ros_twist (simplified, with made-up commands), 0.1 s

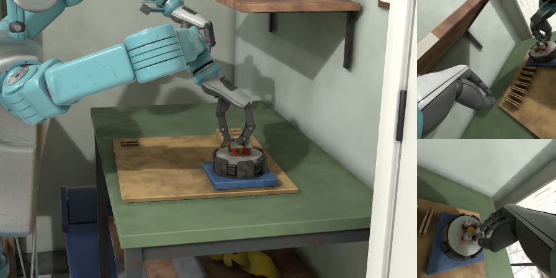R 546 -311 116, -1 0 -100, 64 -77 0, 15, tips 13 32 124, 23 61 125, 7 63 126. L 622 25 236, 13 -12 -98, -73 66 -18, 1, tips 16 -35 124, 16 -59 125, 7 -43 74. Base. Camera -153 -1614 561, 42 86 -29, 90 -44 1

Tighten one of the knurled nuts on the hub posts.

right_twist: {linear: {x: 0.000, y: 0.000, z: 0.000}, angular: {x: 0.03, y: -0.02, z: 1.45}}
right_gripper: {position: 0.016}
right_thumb: {thumb_x: 0.000, thumb_y: 0.000, thumb_z: 0.000}
right_index: {index_x: 0.000, index_y: 0.000, index_z: 0.000}
right_middle: {middle_x: 0.000, middle_y: 0.000, middle_z: 0.000}
left_twist: {linear: {x: 0.000, y: 0.000, z: 0.000}, angular: {x: 0.00, y: 0.00, z: 0.00}}
left_gripper: {position: 0.001}
left_thumb: {thumb_x: 0.000, thumb_y: 0.000, thumb_z: 0.000}
left_index: {index_x: 0.000, index_y: 0.000, index_z: 0.000}
left_middle: {middle_x: 0.000, middle_y: 0.000, middle_z: 0.000}
cmd_vel: {linear: {x: 0.000, y: 0.000}, angular: {z: 0.00}}
